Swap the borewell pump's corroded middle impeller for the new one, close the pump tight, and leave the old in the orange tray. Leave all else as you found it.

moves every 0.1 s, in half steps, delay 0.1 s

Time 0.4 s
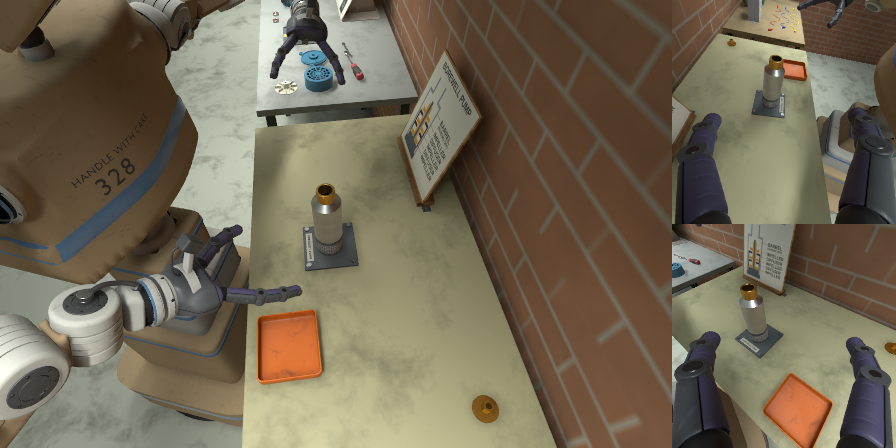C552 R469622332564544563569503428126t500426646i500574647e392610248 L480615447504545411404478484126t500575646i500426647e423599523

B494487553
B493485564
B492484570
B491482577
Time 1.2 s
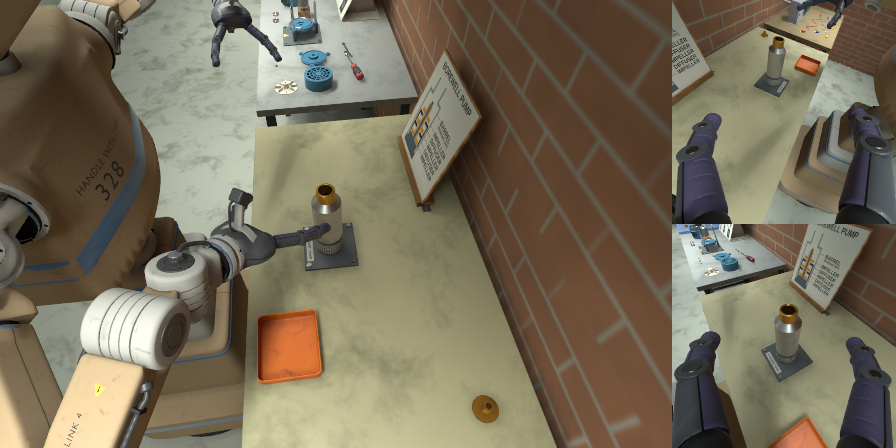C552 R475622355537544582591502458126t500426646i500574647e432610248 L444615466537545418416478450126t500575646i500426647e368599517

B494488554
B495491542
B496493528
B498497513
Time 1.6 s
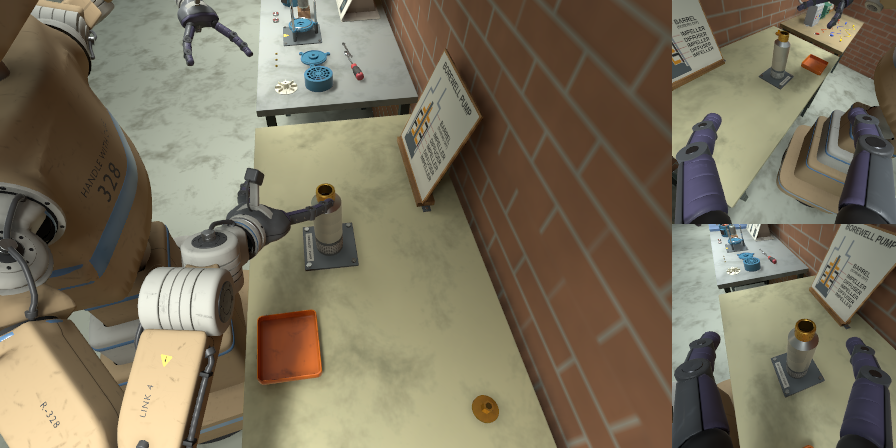C552 R475622365524544587596503472126t500426646i500574647e451610254 L427615469549545425425478438126t500575646i500426647e341599507

hold
hold
hold
hold
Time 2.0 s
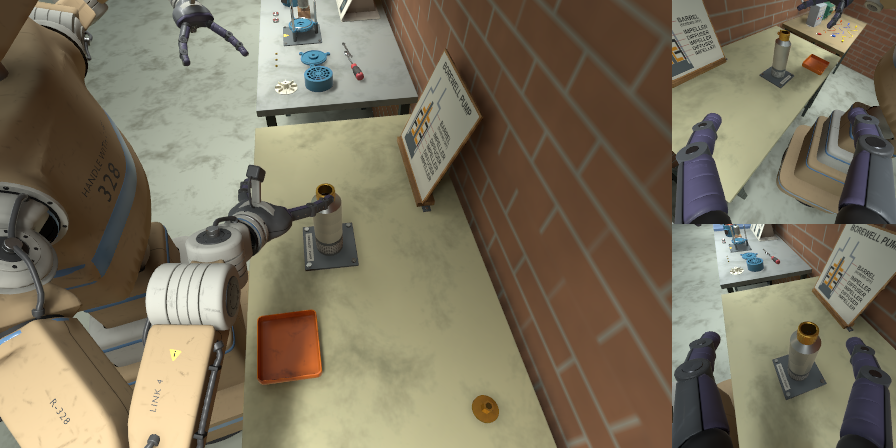C552 R475622365523544587596502473126t500426646i500574647e452610254 L427615470549545425425478438126t500575646i500426647e340599507

hold
L499498497502500497500
L502504497506504490500
L508510495513510480500e507512500
L512516491520516468500e512520500
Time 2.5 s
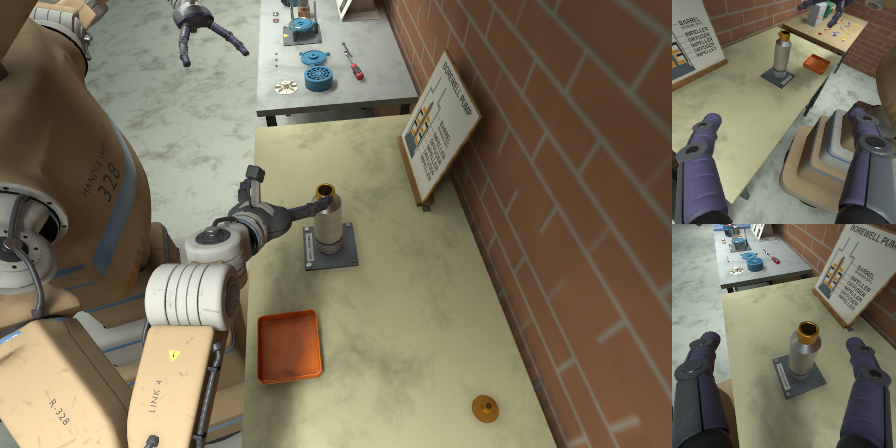C552 R475622365523544587596502473126t500426646i500574647e452610254 L427616469550544426423484439126t500575646i500426647e340600506

L521522485527520456500e514530497
L525526478534526446500e518538494
L532526471538530439500e526542495
L539526460542534432500e535544496
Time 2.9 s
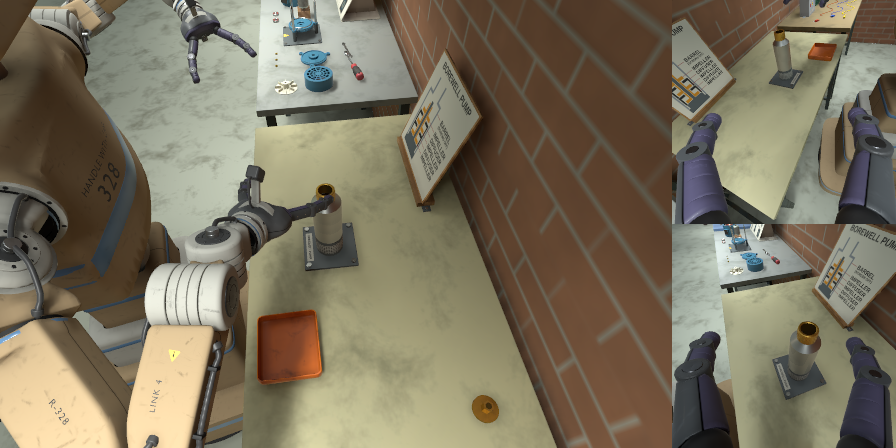C552 R475622365524544587596502473126t500426646i500574647e452610254 L432621466552542426415523453126t500575646i500426647e344608505

L542524451547538428500e544542494
L542520444550540427500e551538494
L541514441549540429500e554532493
L537510440544540433500e553526495
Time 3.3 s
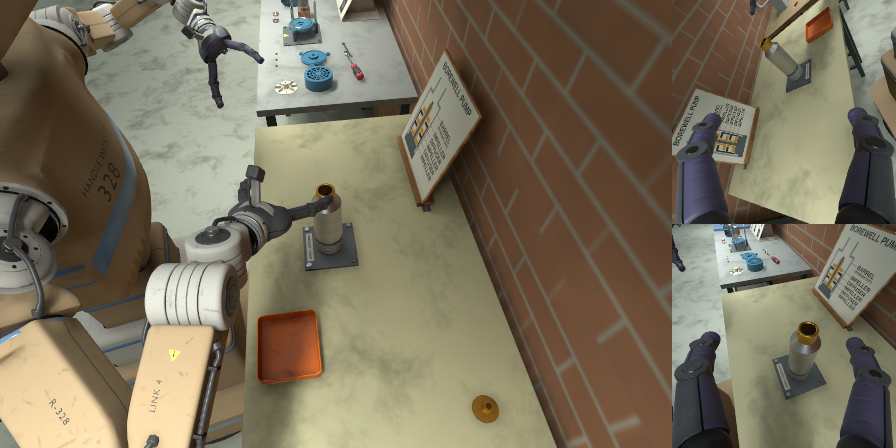C552 R475622365524544587596502473126t500426646i500574647e452610254 L442627456552540425432573492126t500575646i500426647e354616504

L531506442539536440500e550518495
L526502450533530450500e545514495
L516498463525522464500
L507498476516514477500
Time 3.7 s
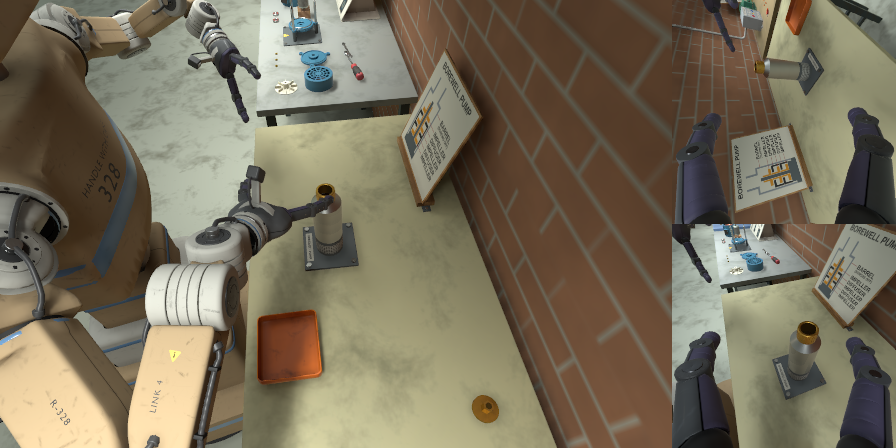C552 R475622365524544587596502473126t500426646i500574647e452610254 L448628445550540423469591527126t500575646i500426647e363619503

L502498489509506489500
hold
hold
hold
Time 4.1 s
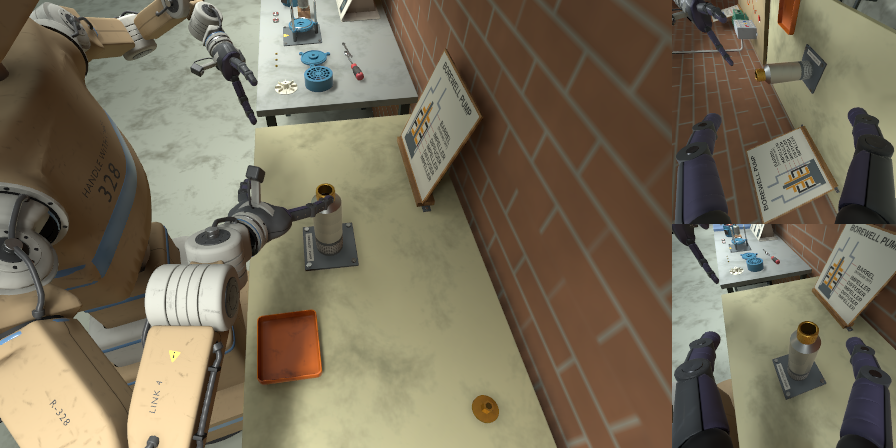C552 R475622365523544587596503473126t500426646i500574647e452610254 L449628442549540423477591533126t500575646i500426647e364619503

hold
hold
L496496500
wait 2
L498496499
hold
R500498500499502502500t500508500i500492500 L499498497502502497500t500492500i500508500
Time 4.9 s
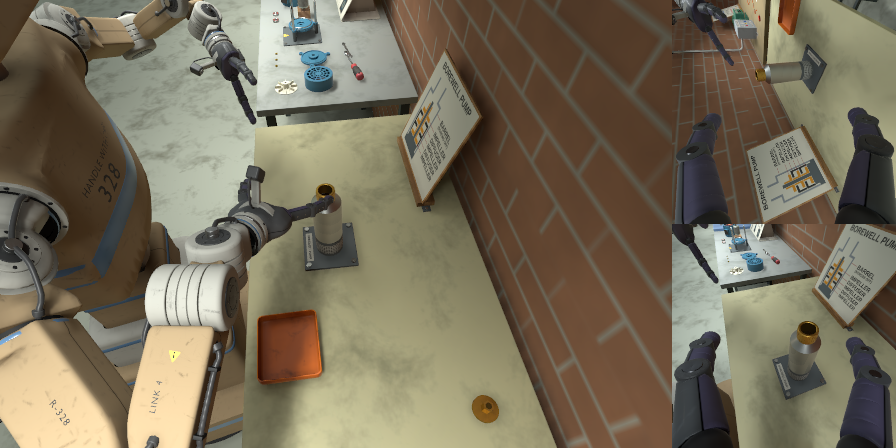C552 R475622365523544587596503473126t500426646i500574647e452610254 L449628443549540423477591533126t500575646i500426647e364619503

R502498504495506511500t500512500i500488500 L499498494509506489500t500488500i500512500
R505498508491512525500t500511500i500489500 L502500489520512475500t500489500i500512500
R508500510490522543500t500509499i500490499 L505502484537522455500t500491500i500511500
R510500511491536560500t500507500i500490500 L506504478552532438500t500493500i500511500
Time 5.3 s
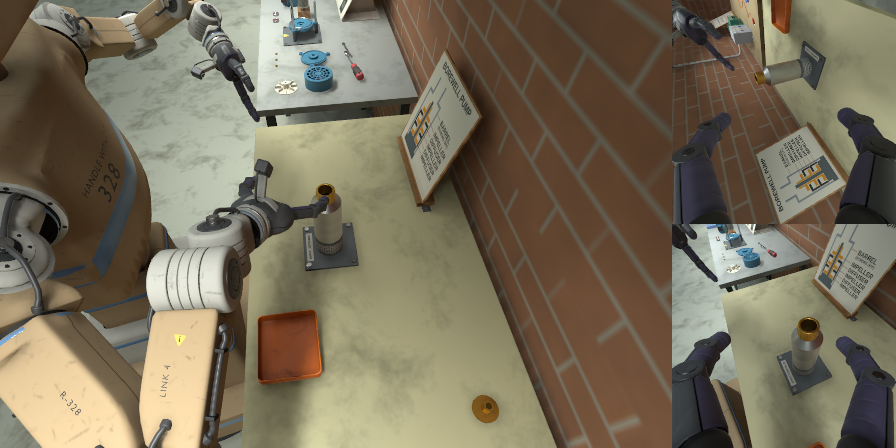C552 R477622366522552582591518464106t500438646i500561647e459607260 L450629441550543425498588548106t500562646i500439647e365619503

R510500514495550577500i500496500e553444551 L508504472564540427500i500511500
R510500514497562585500t500506500i500495500e545424544 L510506469572544422500t500495500i500511500
R512500512498572588500t500500501i500491501e539418540 L511506467577548421500t500494500i500511500
R510498511497576585500t500495500i500499500e532422543 L511506467577550425500t500493500i500504500
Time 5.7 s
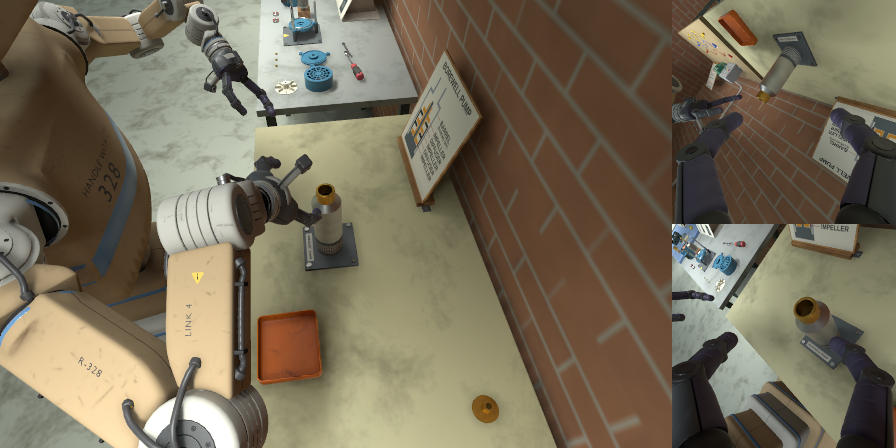C552 R479624369520567572546559433092t500445646i500553647e468594269 L452631435553551432555541573086t500555646i500452647e371618503

R510498514497582585500t500501500i500499500e527416547 L513506463579554429500t500492500i500504500
R510498514496586580500t500507500i500491500e520420548 L513508463580556432500t500492500i500503500e558482494
R512500512495588577500t500522500i500471497e513424551 L512508465581558433500t500499500i500509499e553466498
R510500514493592573500t500502500i500498500e509428555 L510506464580560434500t500503500i500501500e554460496
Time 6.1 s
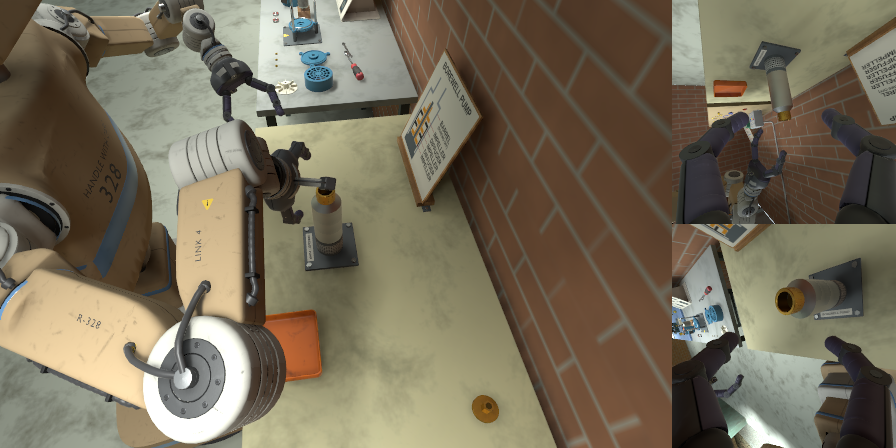C552 R482624372516580558464560428076t500450647i500543647e472577279 L456633428556559442583467546072t500546646i500457647e383614502

R510500514493596569500i500510499e505432560 L511506462582562440500t500499500i500500499e568454493
R510500514492598563500t500491499i500518500e502436562 L513508463582566443500t500496499i500497500e571448487
R510500514490598558500t500496499e496440563 L512508465582566447500e570440482
R510500514488604554500e495444570 L512508465583570450500t500492499i500513499e572430474
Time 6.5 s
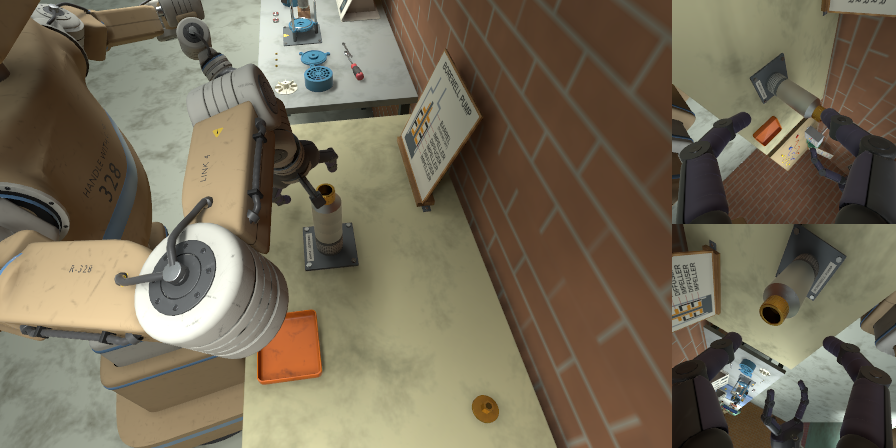C552 R484625374512590543407524474087t500447646i500551647e473563291 L459635421558567453564427475071t500545646i500457646e397603499

R510500514487604548500e491452572 L512506465582570454500t500499500i500500501e572424467
R510502514486608545500e487456574 L513506463584574455500i500498500e572420455
R510504514486606538500e483462577 L512508465581572461500e568422448
R510504514485610533500e480470582 L511508467581574463500e559430442
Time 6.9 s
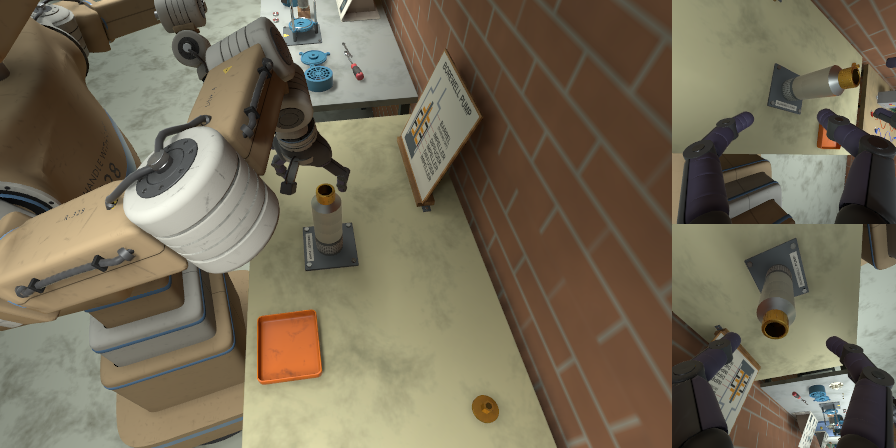C552 R487627377507596526412494548089t500447646i500552646e470554306 L462638414559573464511449415068t500543646i500458647e412587490

R510506514483608527500e479478583 L508506472573570470500i500499500e546436444
R510512514483610524500e476486589 L505502477564562476500e535452451
R509518515481612519500e474496592 L503500483545544483500e525472464
R509524512482614515500e476510589 L500500488528528489500e515480476
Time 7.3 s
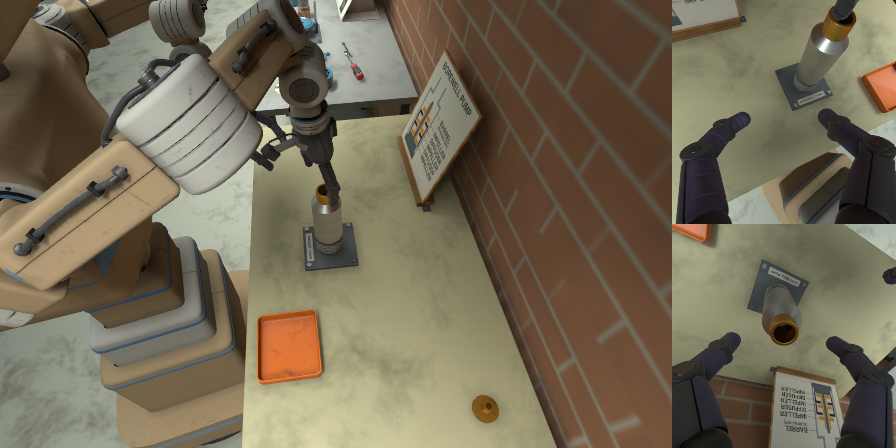C552 R490630380502600508476493597089t500447646i500552646e465550324 L464639409559576473465494407070t500543646i500457647e420576480

R506534509488612509500e490526566 L499500494512512496500
R502542504492610505500e500532542
R500546500496610502500e509536524
R498546499500604500500e513534510
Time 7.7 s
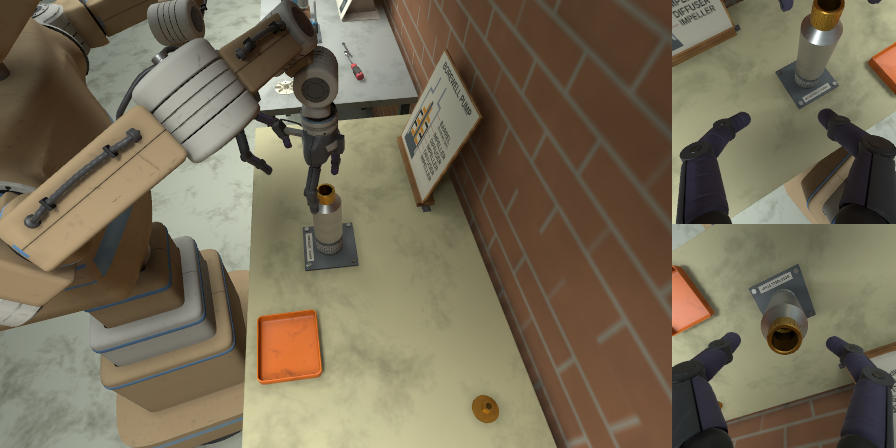C552 R491638381500600500553500585089t500447646i500552646e464556334 L464639409559576474460500408069t500543646i500457647e421574478

R498542496500592500500e515534502
R498534496501570498500
R497528498501548498500
R497520498500528500500
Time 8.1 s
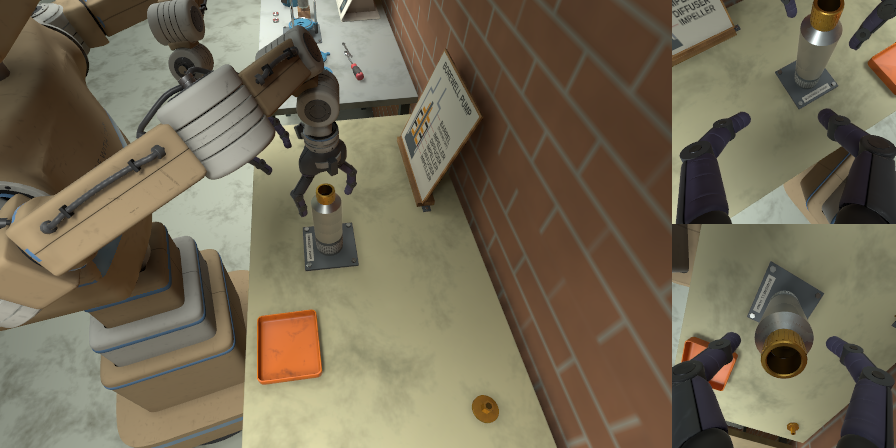C552 R491647381500600500589500546089t500447646i500552646e467562333 L464639409559576474460500408069t500543646i500457647e421574478

R498508499500514500500
hold
hold
hold
hold
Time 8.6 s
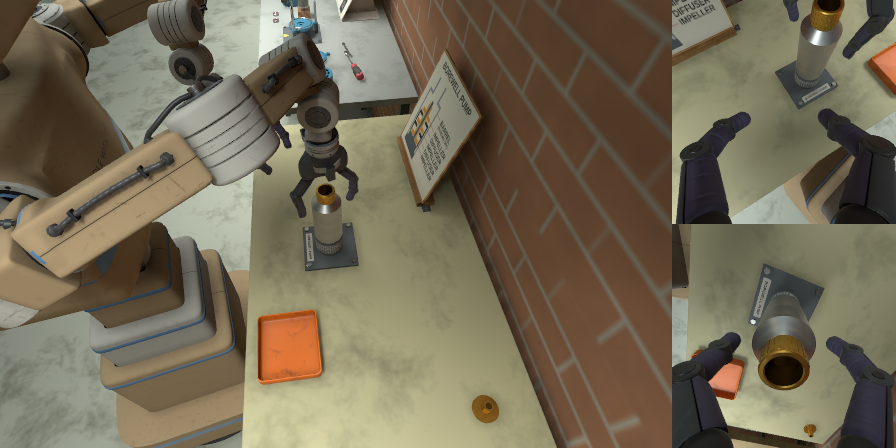C552 R491648381500600500592500540089t500447646i500552646e468563334 L464639409559576474460499408069t500543646i500457647e421574478

R497496498
R495494497
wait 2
R498498496
hold
Rt500510500i500491500
R498500499t500514500i500487500
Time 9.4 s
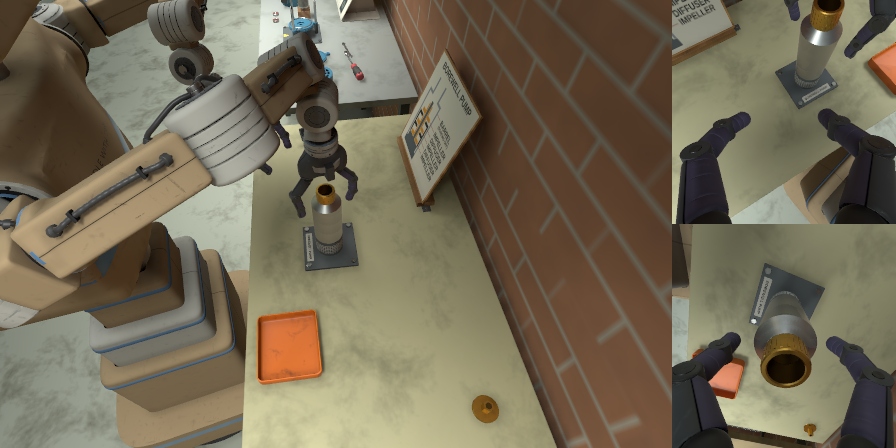C552 R491647381500600500592500540088t500447646i500552646e468563333 L464639409559576474460499408069t500543646i500457647e421574478

R500502500
Ri500488500
Ri500488500
Rt500503500i500489500
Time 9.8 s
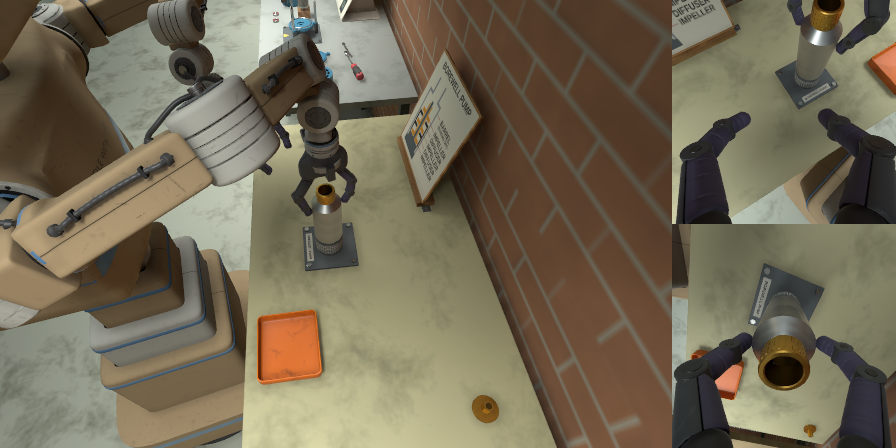C552 R491648381500600500592500540061t500461646i500538646e468563334 L464639409559576474460499408069t500543646i500457647e421574478

R497498498t500505500i500498500
Rt500516497i500477494
Rt500529492i500459484
Rt500535487i500448475
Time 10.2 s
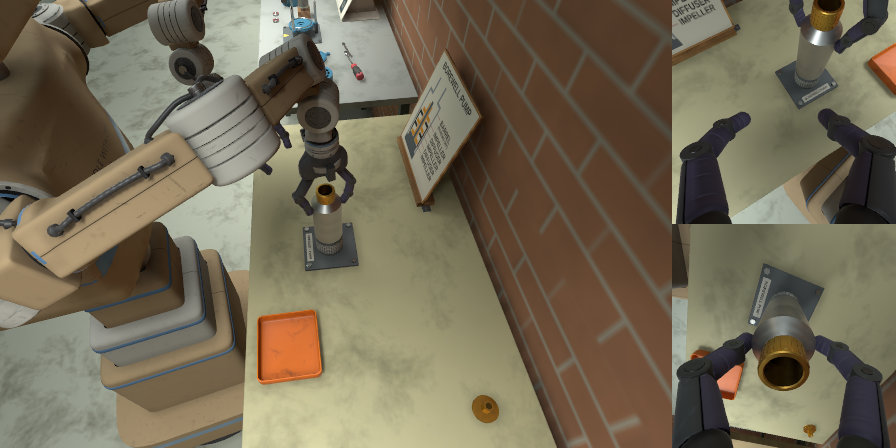C552 R491648381500600500592500540055t500464646i500535646e468563334 L464639409559576474460499408069t500543646i500457647e421574478

Rt500534488i500449476
Rt500536487i500448475
R497496498500496500500
R497496498500490500500
R497496498500480500500
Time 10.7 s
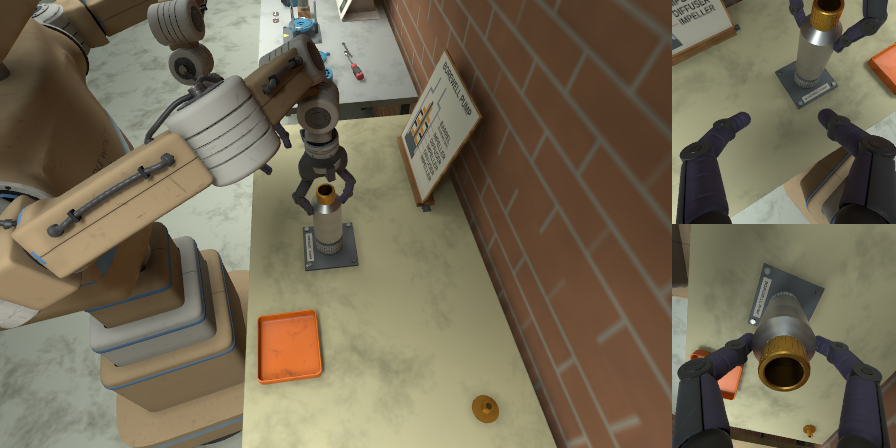C552 R491648381500600500591500542054t500465645i500535646e468563334 L464639409559576474460499408069t500543646i500457647e421574478

R497496498500466500500
R497496498500450500500
R497496498500430500500
R497496498500414500500e490482505
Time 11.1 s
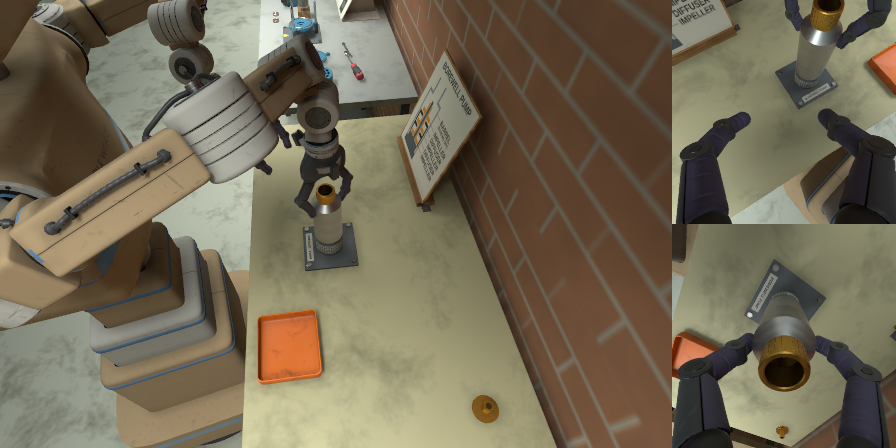C552 R491648381500600500572500570054t500465645i500535646e467562334 L464639409559576474460499408069t500543646i500457647e421574478

R497496498500400500500
R497496498500390500500
R497496498500384500500
R497496498500384500500
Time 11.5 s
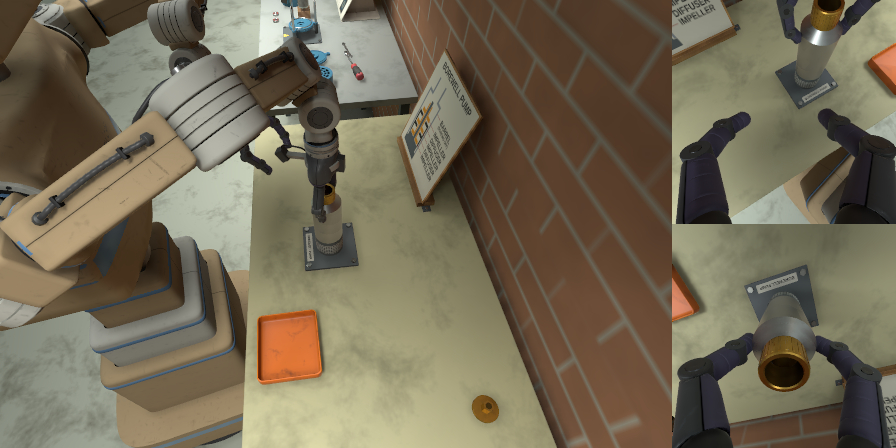C552 R491648381500600500503500600054t500465645i500535646e465557334 L464639409559576474460499408069t500543646i500457647e421574478

R497496498500386500500e496498507
R498496496500388500500e501504503
R498496496500386500500e501504503
R498496496500386500500e499502506
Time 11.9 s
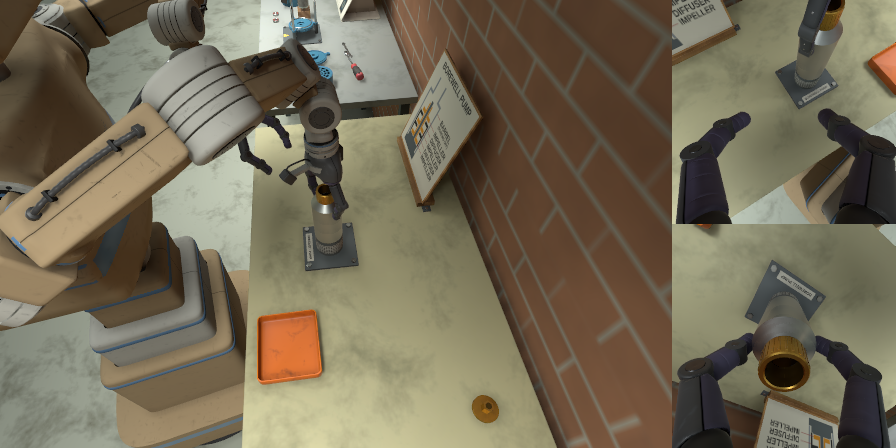C552 R491648381500600500429500570054t500465645i500535646e464556335 L464639409559576474460499408069t500543646i500457647e421574478

R498496496500384500500e500504504
R498496496500384500500e499504506
R498496496500384500500e500504504
R498496496500384500500e500504504
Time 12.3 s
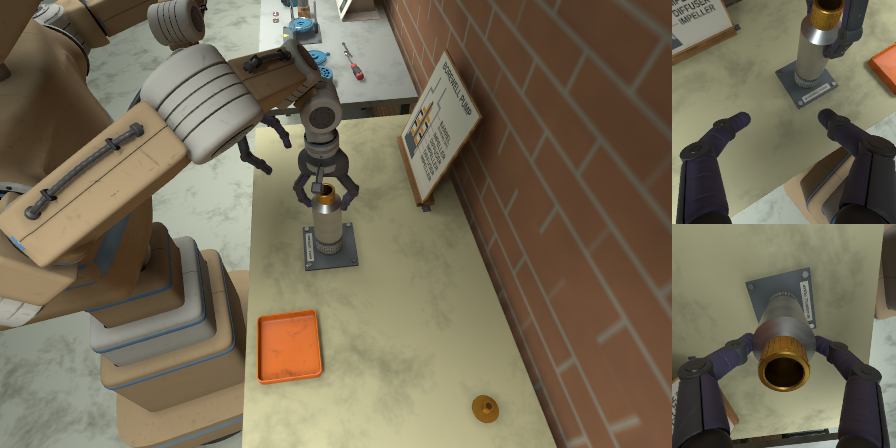C552 R491648381500600500400500494053t500465645i500535646e464556335 L464639409559576474460499408069t500543646i500457647e421574478

R498496496501384498500e500504507
R498496496501386498500e501504503
R498496496500388500500e502508504
R499496497500388500500
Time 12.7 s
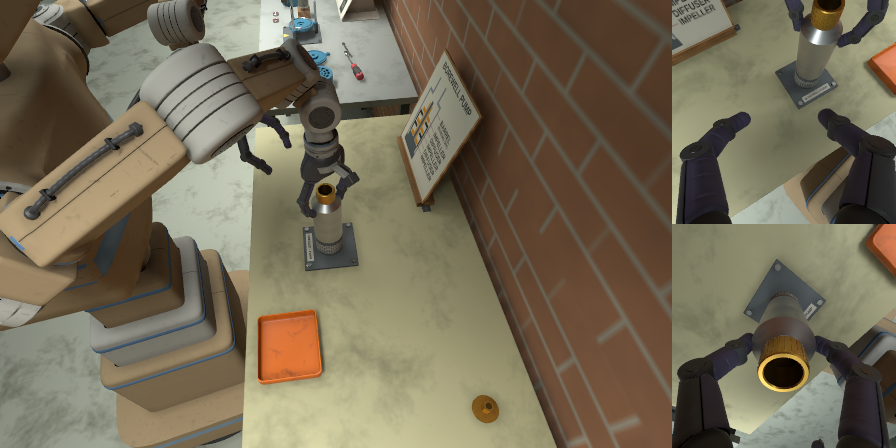C552 R491648381500600500438500422053t500465645i500534646e464556335 L464639409559576474460499408069t500543646i500457647e421574478

R499496497501386498500e499502506
R498496496501386498500e501506506
R499496497500386500500e501504503
R498496499500386500500e500504504
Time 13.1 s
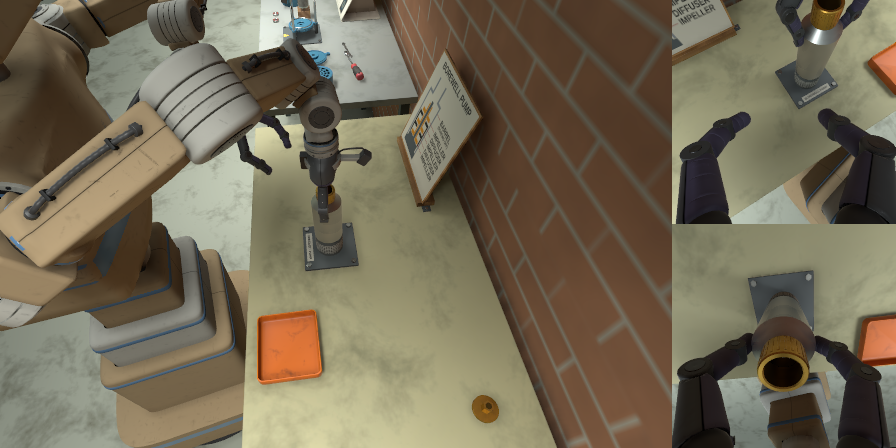C552 R491648381500600500516500401053t500465645i500535646e464556335 L464639409559576474460499408069t500543646i500457647e421574478

R497496498500386500500e501504503
R497496498500386500500e501506503
R498498499500386500500
R497496498500392500500
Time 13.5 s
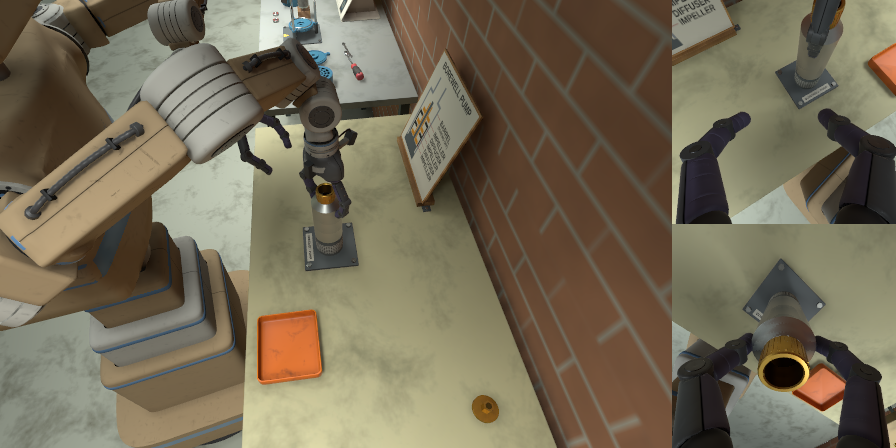C552 R491648381500600500577500436053t500465645i500535646e464556335 L464640409559577474460499408069t500543646i500457647e421574478

R497496498500414500500
R497498498500438500500
R497496498500468500500
hold
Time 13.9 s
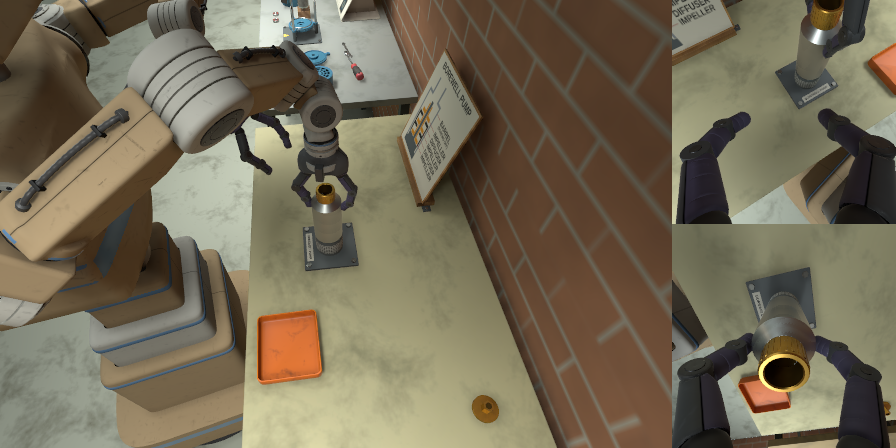C552 R491648381500600500599500489053t500465645i500535646e461553336 L464639409559576474460499408069t500543646i500457647e421574478

hold
R497498498502504501500t500524494i500463488
R497498498502506501500t500506499i500491499
R497496498500510500500t500498500i500501500
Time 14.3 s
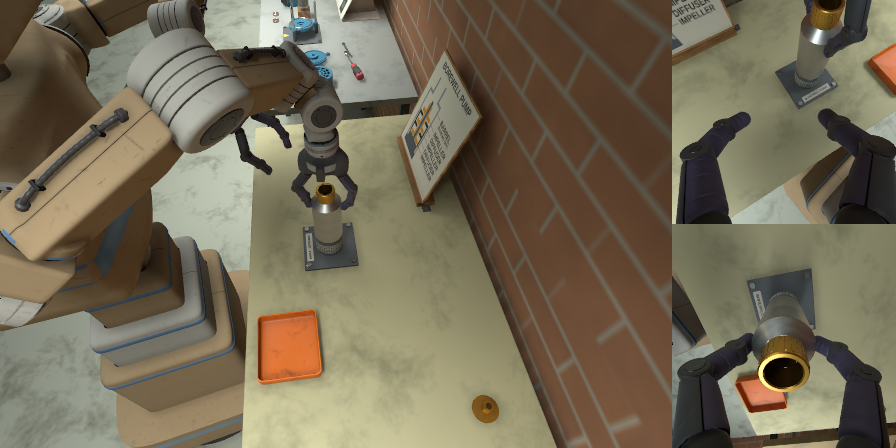C552 R491648381500600500599500487054t500465645i500535646e462553336 L464639409559576474460499408069t500543646i500457647e421574478

R497498498500516500500t500496500i500503500
R499498497500532500500t500493500i500506500
R499498497500550500500t500492500i500507500
R498498499500572500500t500495500i500506500
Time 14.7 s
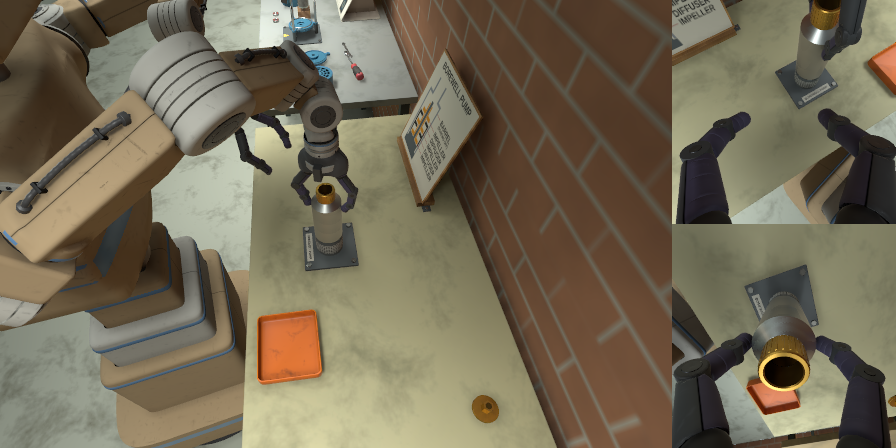C552 R491648381500600500594500466067t500458645i500541647e463554335 L464639409559576474460499408069t500543646i500457647e421574478

R498498499500590500500i500502500
R499498497500602500500
R498498496500606500500
R497498498500614500500
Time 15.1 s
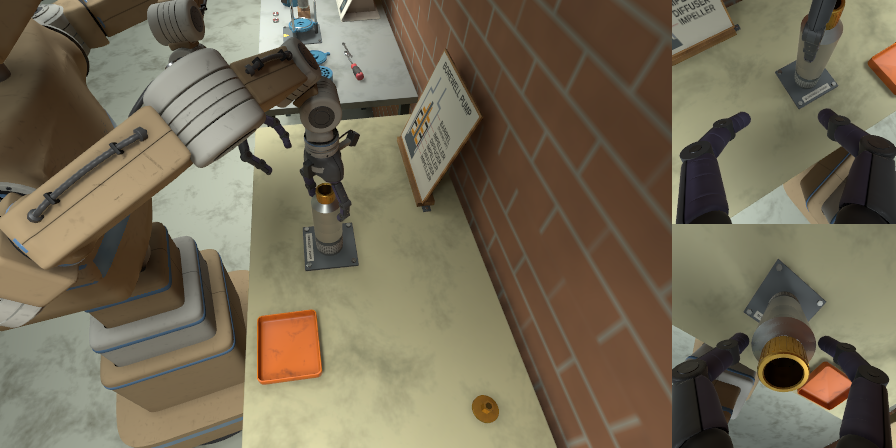C552 R491648381500600500549500413071t500456645i500544646e465558334 L464639409559576474460499408069t500543646i500457647e421574478

R497496498498614499500
R498498499498614499500t500500501
R498498499500610500500
R498498496500612500500e503510502
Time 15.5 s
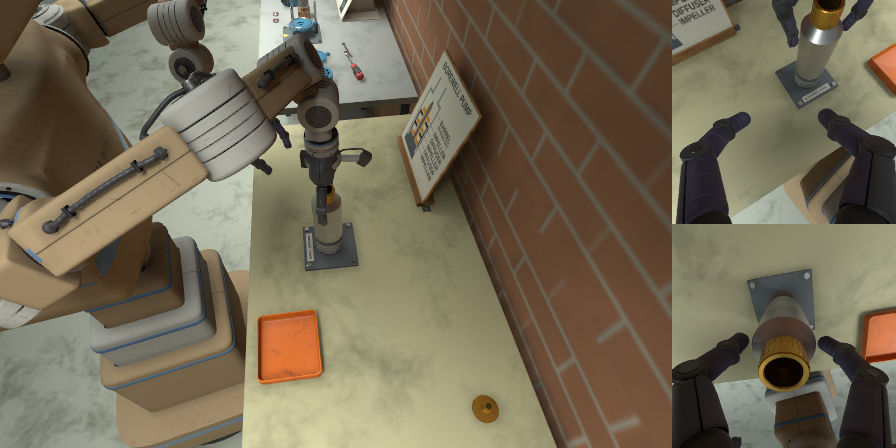C552 R491648381500600500470500405071t500456646i500543647e467563334 L464639409559576474460499408069t500543646i500457647e421574478

R498498496500614500500e498498503
R497496498500612500500
R497498498500612500500e499502506
R497498498500614500500e497498505
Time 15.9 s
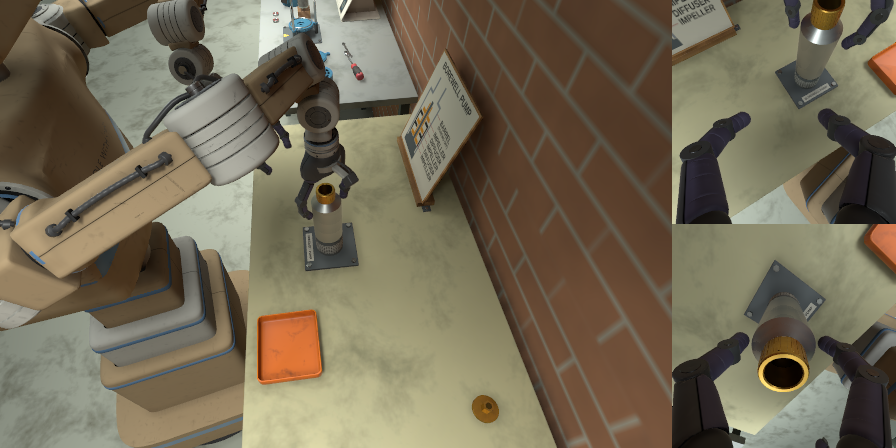C552 R491648381500600500410500457071t500456646i500543647e467563333 L464639409559576474460499408069t500543646i500457647e421574478

R498496499500614500500e498500503
R497498498500612500500e500504504
R498498499500612500500e498502508
R497498498500610500500
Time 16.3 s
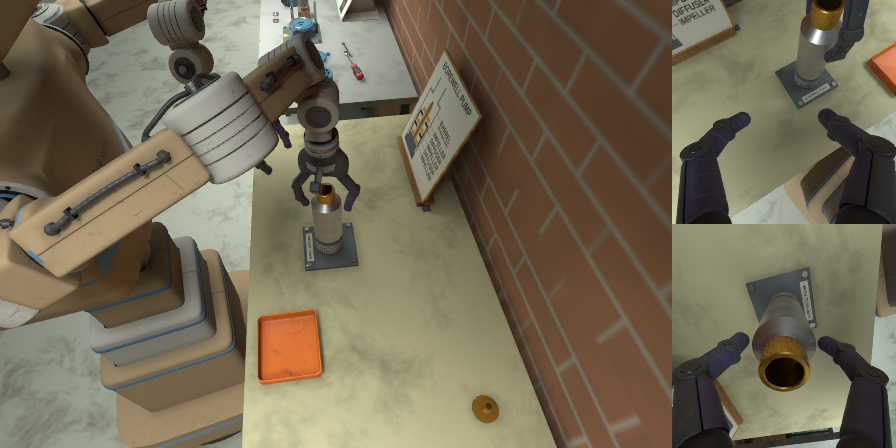C552 R491648381500600500407500537071t500456646i500543647e467562334 L464639409559576474460499408069t500543646i500457647e421574478

R498498496500612500500e501506503
R498498496500614500500e498500503
R498496499500612500500e497498505
R497498498500612500500e500504504
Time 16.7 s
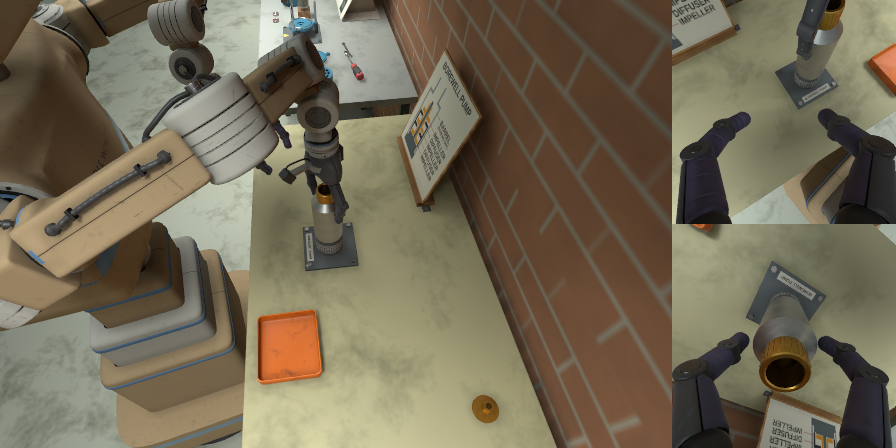C552 R491648381500600500463500593071t500456646i500543647e467562334 L464639409559576474460499408069t500543646i500457647e421574478

R497498498500614500500e500504504
R497498498500614500500e499504506
R498496499500614500500e498500503
R498498499500610500500
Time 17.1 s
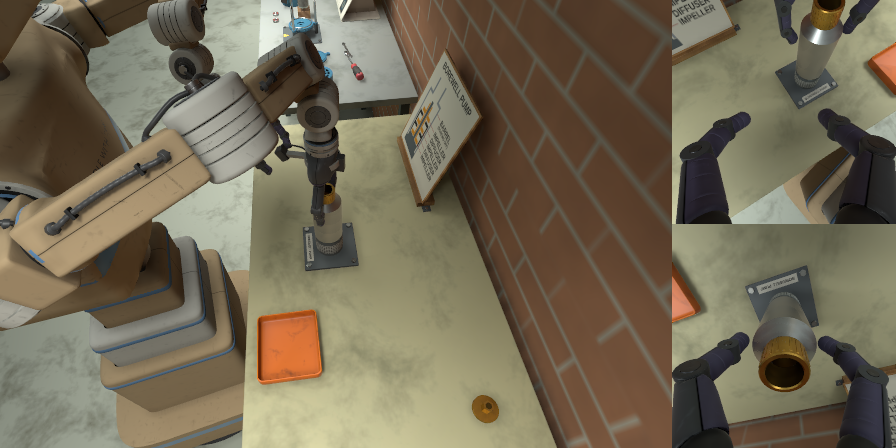C552 R491648381500600500544500590071t500456646i500543647e467562334 L464639409559576474460499408069t500543646i500457647e421574478

R498498496500608500500e500504504
R498498496501592498500
R498496496501568498500
R497498498502536501500
